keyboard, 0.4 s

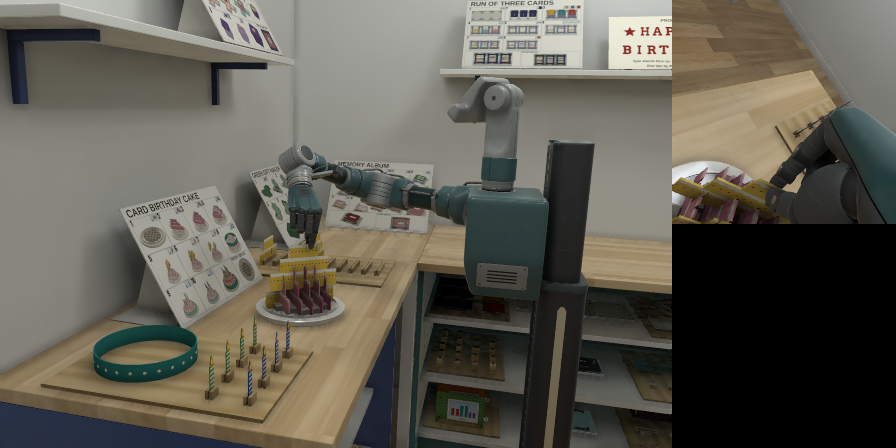R -54 326 1345, -1 100 -9, 27 -8 -96, 0, tips 15 39 124, 17 52 126, 7 44 69, -10 41 61, -22 40 55. Base. Camera 504, 0 20 98, 100 -2 0

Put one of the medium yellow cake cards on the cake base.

> f36
